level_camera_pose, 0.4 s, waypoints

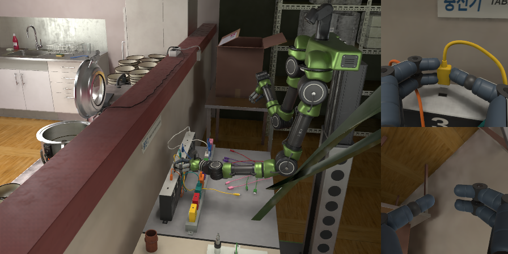R 458 806 2365, -33 91 26, -76 -9 -65, 26, tips 0 -22 130, 12 21 130, -12 21 131. L -84 901 1626, -100 1 2, 2 7 100, 11, tips 0 14 127, 12 -14 131, -12 -14 130. Base. Camera 1097, 0 39 92, 100 -1 0
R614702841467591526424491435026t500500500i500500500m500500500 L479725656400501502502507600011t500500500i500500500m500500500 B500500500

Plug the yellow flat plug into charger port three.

Rm500501500 L479728656400502503503507600000t500486491i500513493m500512493
